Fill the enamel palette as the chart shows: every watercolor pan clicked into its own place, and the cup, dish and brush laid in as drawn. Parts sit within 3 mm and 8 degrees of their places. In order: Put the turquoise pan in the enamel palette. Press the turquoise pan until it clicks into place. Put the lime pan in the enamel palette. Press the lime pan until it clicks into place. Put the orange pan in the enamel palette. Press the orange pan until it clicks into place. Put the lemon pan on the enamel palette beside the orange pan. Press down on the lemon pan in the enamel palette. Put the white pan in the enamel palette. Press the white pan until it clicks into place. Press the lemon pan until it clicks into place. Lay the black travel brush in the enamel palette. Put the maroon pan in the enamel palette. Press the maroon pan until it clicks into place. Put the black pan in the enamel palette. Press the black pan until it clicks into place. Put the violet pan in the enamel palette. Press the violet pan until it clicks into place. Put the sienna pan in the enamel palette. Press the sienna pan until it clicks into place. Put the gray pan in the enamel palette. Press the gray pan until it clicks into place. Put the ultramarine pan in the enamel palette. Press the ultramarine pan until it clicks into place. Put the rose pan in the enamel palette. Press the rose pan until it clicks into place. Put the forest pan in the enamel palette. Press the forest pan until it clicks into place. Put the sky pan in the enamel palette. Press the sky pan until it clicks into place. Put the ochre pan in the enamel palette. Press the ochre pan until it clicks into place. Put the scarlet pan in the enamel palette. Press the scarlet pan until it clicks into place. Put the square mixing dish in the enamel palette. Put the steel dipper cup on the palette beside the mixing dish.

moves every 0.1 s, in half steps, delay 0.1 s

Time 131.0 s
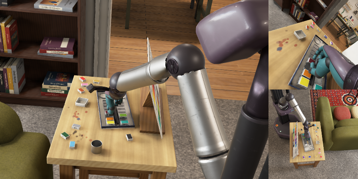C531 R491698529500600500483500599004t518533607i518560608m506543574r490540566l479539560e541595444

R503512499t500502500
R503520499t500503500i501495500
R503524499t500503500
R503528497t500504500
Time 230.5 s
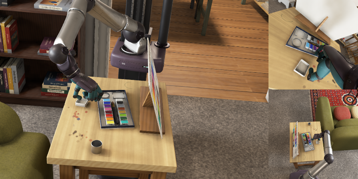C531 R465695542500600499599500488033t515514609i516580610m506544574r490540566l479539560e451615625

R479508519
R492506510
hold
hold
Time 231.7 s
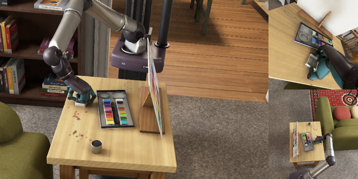C531 R460702547500600500598500482027t516518607i516575608m506544574r490540566l479539560e448617628

R501500503t500502499i500497499r500500499
Rt500505499i501495498m500500498r500500497l500501498
Rt500508499i501492498m500500497l501500497
R502492501m500500497r500500497l501500497
R504482502t501508498i501492498m500500497r500500497l501500497
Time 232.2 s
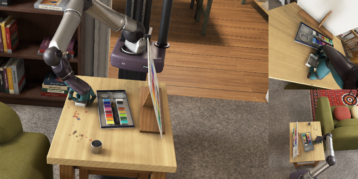C531 R460702547500600500598500482025t516519606i516574607m506544572r490540564l479539558e448617628

R514470508500498500500m500500497r500500497
R528464516500494500500m500500497r500500497l500500498
R553468529500486500500m500500497r500500497l500500498
R577476539500480500500
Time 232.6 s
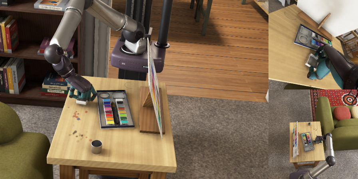C531 R462699548500600500598500483025t517519607i516574608m506544569r491540561l479539555e449615629

R602486551500474500500m500500497r500501497l500501498
R618494560501470498500
R625496563501468498500m500500497r499501498l500501498
R623498564500468500500
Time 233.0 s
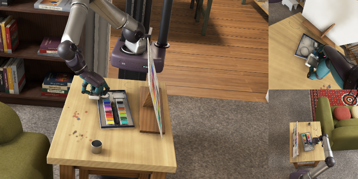C531 R476696554500600500600500495025t517519607i516574608m506544565r491541557l479540552e453608632

R609498556500472500500
R588500548500476500500m500501499r500502499l500501499
R562504532501484498500
R539506521501490498500
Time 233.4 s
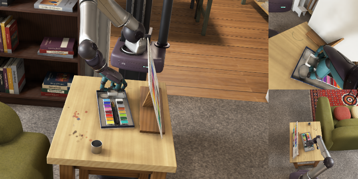C531 R494696563500600500599500511025t517519607i516574608m506544563r490542556l478541551e457603634

R520508510
R508506506
hold
R501502503
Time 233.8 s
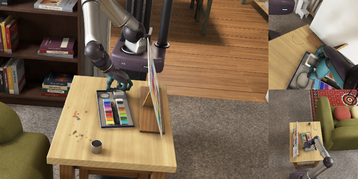C531 R499697566500600500599500516025t517519607i516574608m506545563r490543556l478542551e458603633

hold
hold
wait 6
R497502501499498502500
R494506500
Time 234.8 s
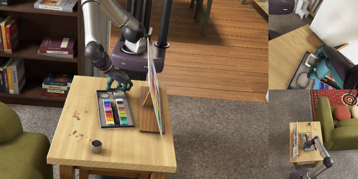C531 R499697566500600500599500516025t517519607i516574608m506545563r490543556l478542551e458603633

R494510500
R496512500500498500500
R499510502
R501510503
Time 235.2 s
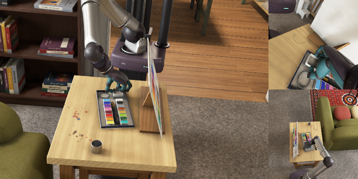C531 R498699565500600500599500517025t517519607i516574608m506545563r490543556l478542551e457604633

R501508503
R501506503
hold
R499504502
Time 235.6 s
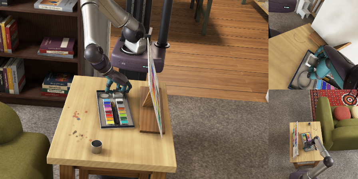C531 R498700566500600500599500517025t517519606i516574608m506545563r490543556l478542551e457604632

hold
hold
R499500502
R499496502
R499498502
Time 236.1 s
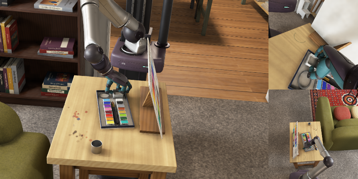C531 R498700566500600500598500517025t517520606i516575607m506545563r490543556l478542551e457604632

R499502502
R499504502
hold
hold
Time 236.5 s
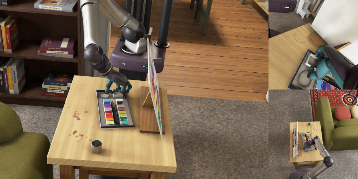C531 R498700566500600500598500517025t517520606i516575607m506545563r490543556l478542551e457604632

R501500503
R501496503
R504496502
R506496502
R506500502
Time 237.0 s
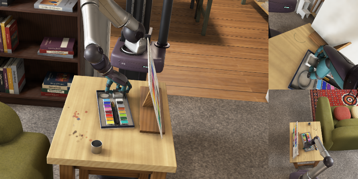C531 R498700566500600500598500517025t517520606i516575608m506545563r490543556l478542551e457604632

R504502502t499507498
R501504503
R501506503
hold
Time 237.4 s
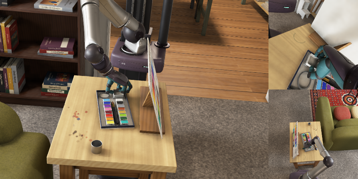C531 R498700566500600500598500517025t516520606i516575608m506545563r490543556l478542551e457604632

hold
hold
R499498502500502500500
R501498503500504500500
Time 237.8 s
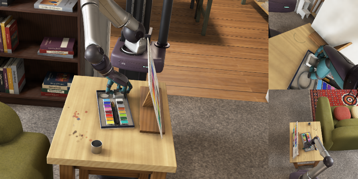C531 R498700566500600500598500517025t515520606i516575608m506545563r490543556l478542551e457604632

hold
R502500501498504499500
R500502500
R500502500
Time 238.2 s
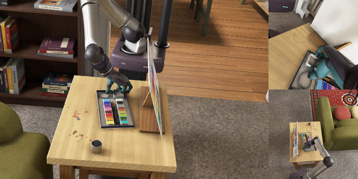C531 R498700566500600500599500515025t515520606i516575608m506545563r490543556l478542551e457604632

hold
hold
R500500500
R500498500
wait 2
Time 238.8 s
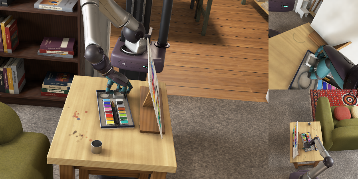C531 R498700566500600499599500515025t516520606i516575608m506545563r490543556l478542551e457604632

R502500501
hold
hold
R499500502t501507499
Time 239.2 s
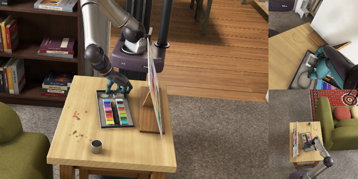C531 R499701565500600499599500515025t516520606i516575608m506545563r490543556l478542551e457604632

hold
hold
hold
Rt501506499i501493498
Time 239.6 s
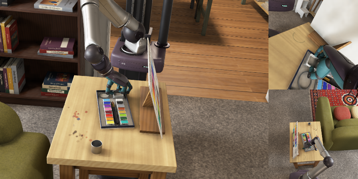C531 R498701565500600499599500515025t516519607i516574608m506545563r490543556l478542551e457604632

R501500503t500502500i500498500
Rt500499500i500501500
Rt499497501i500503500
hold
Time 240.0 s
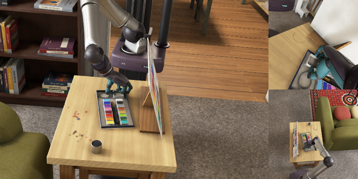C531 R498701565500600499599500515027t516518607i516575608m506545563r490543556l478542551e457604632

Rt499498501i500502500
Rt500499500m500499502r500499501l500499501
Rm500499505r500499502
Rt501500499m500498507r500498506l500499504
Rm500499507r500499504l501499504
Rm500500506r500499503l501499506
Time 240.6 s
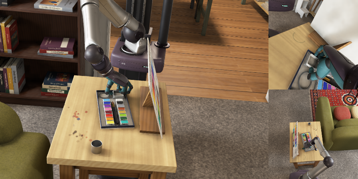C531 R498701565500600499599500515030t516516608i516578608m506544567r490541558l478541552e457604632

R500494500r500498503
R500486500m500500502r500498503l500499504
R502480501m500500501r500499503l500500502
R501476503
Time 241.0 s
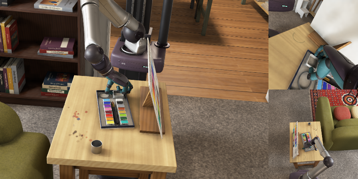C531 R498700565500600499599500515030t516516607i516578608m506543573r490539563l479539558e457604632

R501474503r500501501
R500472500t500501500i500499500r500501502
R496468488500506500500r500501501
R494466472500514500500
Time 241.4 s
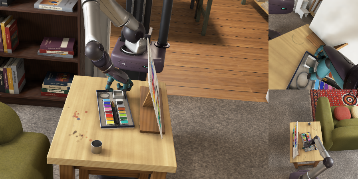C531 R499696565500600499599500515030t516516607i516578608m506543574r490540565l478539559e458602634

R490472442500528500500
R485480416500542500500
R482490388500556500500
R478494370500566500500
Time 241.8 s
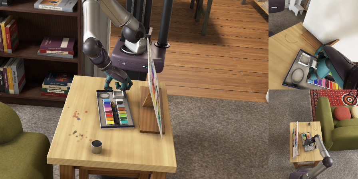C531 R497692558500600499600500502028t516517607i516577608m506543574r490540566l478539559e459602632

R474496359500572500500
R474496355498574499500
R475498353498574499500
R475498353498574499500
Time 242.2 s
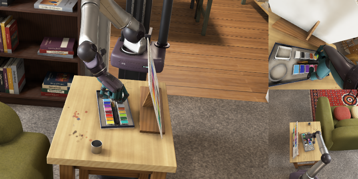C531 R493691536500600501594500466028t516517607i516577608m506543574r490540566l478539559e462605623

R473498352497574501500
R474498350497574501500
R475498351497574501500
R475496353497574501500
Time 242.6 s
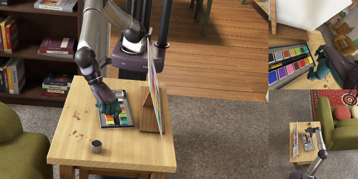C531 R488691509501600501569500428028t516517607i516577608m506543574r490540566l478539559e470611608

R476496356497574501500
R477496363497570501500
R483496380497560501500
R486498403497550503500
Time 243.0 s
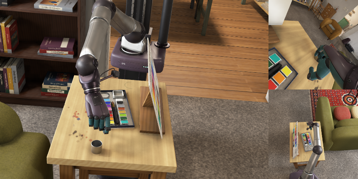C531 R484691489501600501540500408028t516517607i516577608m506543574r490540566l478539559e478617598

R491500433497536503500
R494504458497522501500
R496506479499512502500
hold
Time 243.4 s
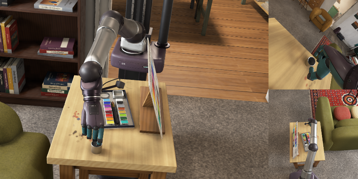C531 R482691476501600500518500402028t516517607i516577608m506543574r490540566l478539559e487625589

R499504497
hold
hold
hold
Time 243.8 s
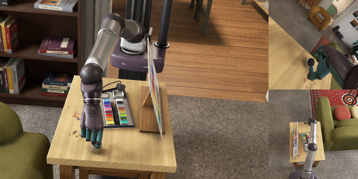C531 R482692475500600500516500401028t516517607i516577608m506543574r490540566l478539559e488627588

hold
R498514504
R498528504
R498534504
R499532502t501506500i501495500
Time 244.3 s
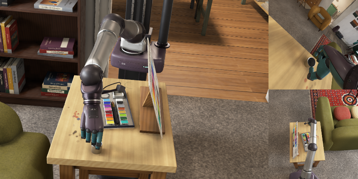C531 R482695475500600500516500401028t516517607i516577608m506543574r490540566l478539559e487628588

R499522502
Ri500495500
Rt500501500
R499500502t499500499i500497499
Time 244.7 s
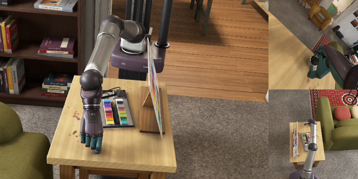C531 R482699475500600500516500401022t517521607i517573608m506543574r490540566l478539559e487629587

Rt500503498i501495498m500500497r500500498l501500498
Rt500506498i501493497r500500497
R501490503m500500497l501500497
R500480504t501508498i501492498m500500497r500500497
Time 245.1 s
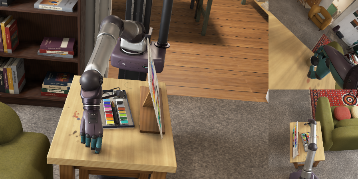C531 R482699475500600500516500401020t516522606i517571607m506543571r490540563l479539558e487629587

R500468515498492499500m500500497r500500497l500500498
R500464532498484499500m500500497r500500497l500500498
R499468560500470500500m500500497r500500497l500500498
R499476586500458500500
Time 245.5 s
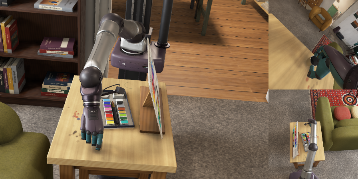C531 R482696476500600500519500402020t517522606i517570607m506543568r491540561l479540555e486626589

R499486612500444500500m500500497r500501497l500501498
R502490631500436500500
R502494642500428500500
R504496647501426498500m500501498r499501499l500501498
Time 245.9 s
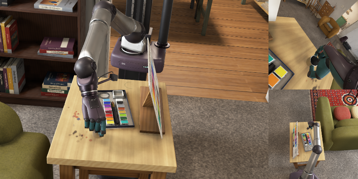C531 R482693495499600499548500412020t517522606i517571607m506544564r491541557l479540553e473614603

R503498649501424498500
R503498649501424498500
R503498649501424498500r500502499
R503498649501424498500
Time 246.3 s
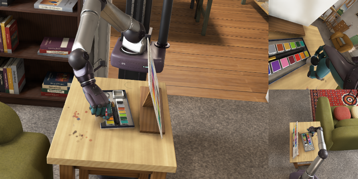C531 R482693515499600499576500435020t517522606i517571607m506545563r490541556l478541551e465611613

R502500650503424499500
R500498650503424499500e465488563
R500500645503426499500
R501498639503430499500
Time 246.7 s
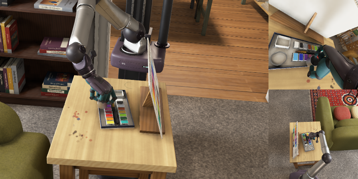C531 R483693538499600499596500471020t517522606i517571607m506545563r490543556l478541551e458608625

R501498622502438501500
R502500600502450501500
R501504570503464499500
R500508546503478499500
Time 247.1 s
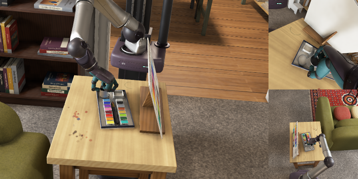C531 R483693558499600499600501506020t517522606i517571607m506545563r490543556l478541551e456605633

R501508524501488498500
R502506512
R500504504500498500500
hold
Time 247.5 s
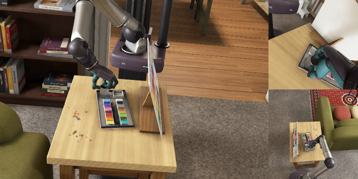C531 R483694564500600499599500516020t517522606i517571607m506545563r490543556l478541551e455605635

hold
hold
R501498503
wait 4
R500502500
R501508498
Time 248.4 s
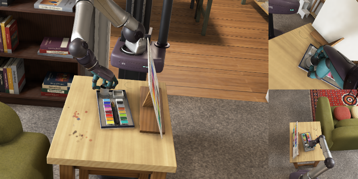C531 R483694564500600500599500516020t517522606i517571607m506545563r490543556l478541551e455605635

R501512498
R501512498
R500510500
R501510503
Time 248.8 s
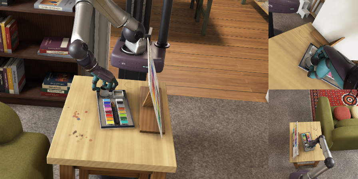C531 R483696563500600500599500516020t517522606i517571607m506545563r490543556l478541551e455606634

R501508503
R501506503
hold
hold
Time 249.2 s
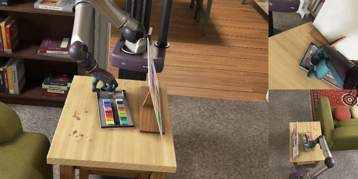C531 R483697563500600500599500516020t517522606i517571607m506545563r490543556l478541551e454606634

hold
R501502503t500506498i501494498
Rt500502500i500498500
Rt500499500i500501500
Rt500496500i500503500
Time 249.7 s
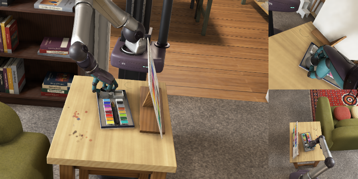C531 R483698563500600500599500516021t517522607i517571607m506545563r490543556l478541551e454606634

R500494500t499496500i499503500
R500486500
R500472500t500499500i500502500m500499503r500499502l500499501
R501464503m500499506r500497503l500498505
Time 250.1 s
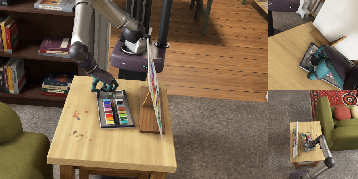C531 R483697563500600500599500516026t516518607i516574608m506545563r490543556l478541551e454606634

R501460503m500500507r500498506
R501460503t499496503i499506504m500500506r500499504
R501454503t499490510i499508509m500500505l501500502
R501446503500502500500m500500504r500500502l501500502
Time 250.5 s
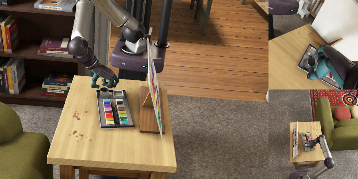C531 R483692563500600499599500516028t516517607i516577609m506544570r490540561l478539555e456604636

R504436512500514500500i499505506
R507430525500528500500t499499502r500500502l500500502
R511432541500546500500i500501501r500500502l500500502
R513440551500556500500r500500502
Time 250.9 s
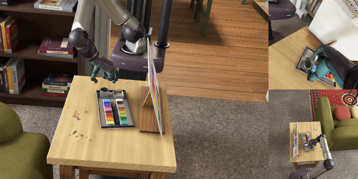C531 R483682565500600499600500510042t515508617i515585618m506544574r490541563l479539558e459599640

R513454551500558500500r500500502
R512466544501550498500
R508478532501540498500
R505486524501528498500
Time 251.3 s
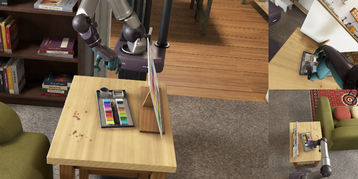C531 R485674572500600499598500480041t515509617i515585618m506544574r490540565l478539559e470588654

R504490517500518500500
R502492512500510500500
hold
R501498503
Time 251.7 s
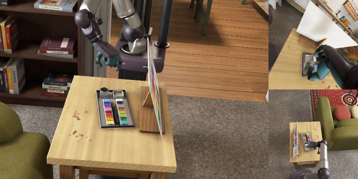C531 R486672575500600500595500468041t515509617i515585618m506544574r490540566l478539559e476584659

hold
hold
hold
hold
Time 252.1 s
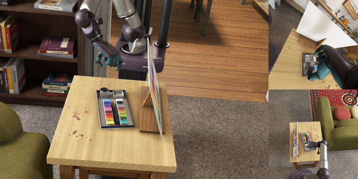C531 R486672575500600500594500467041t515509617i515585618m506544574r490540566l478539559e476584659

hold
hold
hold
hold
